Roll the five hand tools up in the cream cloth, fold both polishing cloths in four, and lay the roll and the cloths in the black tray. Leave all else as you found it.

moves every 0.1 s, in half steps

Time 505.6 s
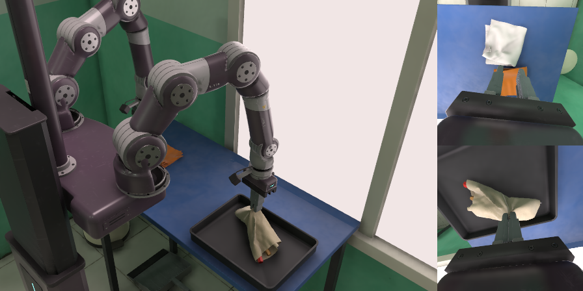C535 R533741507497600497434500575004e513618497 L437735585488599488440502580030e432611579

R498474494
R495474494
R496474495
R495476494
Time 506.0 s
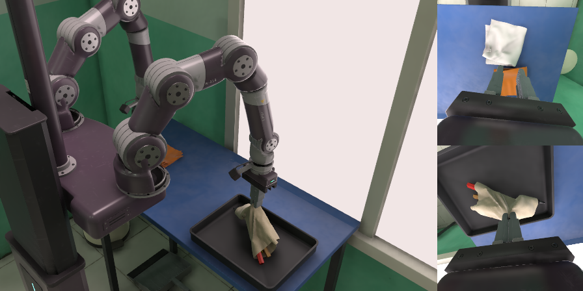C535 R533736506497600497434500575004e511614495 L437735585488599488440502580030e432611579

R496478495
R498482497
R498488497
R498494497
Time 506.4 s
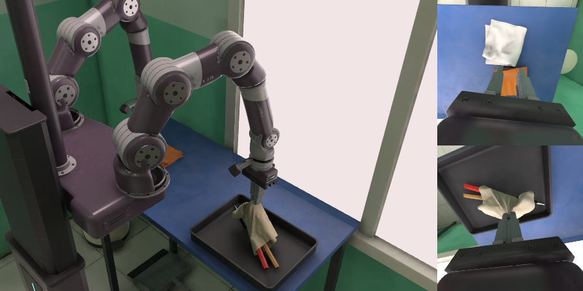C535 R532732505497600497434500575004e509611494 L437735585488599488440502580030e432611579

R499496498
hold
hold
hold
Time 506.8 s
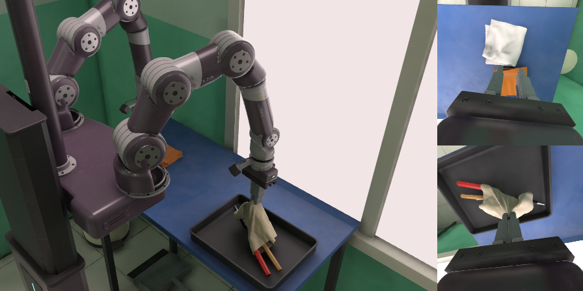C535 R532732505497600497434500575004e509611494 L437735585488599488440502580030e432611579

hold
hold
hold
hold
